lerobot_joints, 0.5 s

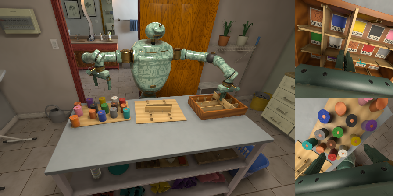R joints 98 89 -72 116 -131 133 -161, 371 -451 1032, -1 0 -100, -65 -76 1, 110. L joints 102 57 -101 71 124 -99 41, 559 448 915, -1 0 -100, -6 -100 0, 4. Torso joints 280. Base. Camera 1301 -376 1492, -82 23 -53, 25 97 2
{"right_j1.pos": 97.5, "right_j2.pos": 89.3, "right_j3.pos": -71.8, "right_j4.pos": 115.9, "right_j5.pos": -131.4, "right_j6.pos": 132.6, "right_j7.pos": -160.8, "right_grip.pos": 100, "left_j1.pos": 102.3, "left_j2.pos": 57.1, "left_j3.pos": -100.9, "left_j4.pos": 71.5, "left_j5.pos": 124.4, "left_j6.pos": -99.0, "left_j7.pos": 40.9, "left_grip.pos": 4, "t1.pos": 279.9, "forward.pos": 0.0, "left.pos": 0.0, "turn_left.pos": 0.0}

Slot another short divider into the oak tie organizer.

{"right_j1.pos": 97.5, "right_j2.pos": 89.3, "right_j3.pos": -71.8, "right_j4.pos": 115.9, "right_j5.pos": -131.4, "right_j6.pos": 132.6, "right_j7.pos": -160.8, "right_grip.pos": 100, "left_j1.pos": 100.6, "left_j2.pos": 56.8, "left_j3.pos": -100.8, "left_j4.pos": 71.0, "left_j5.pos": 123.1, "left_j6.pos": -97.0, "left_j7.pos": 40.0, "left_grip.pos": 0, "t1.pos": 279.9, "forward.pos": 0.0, "left.pos": 0.0, "turn_left.pos": 0.0}
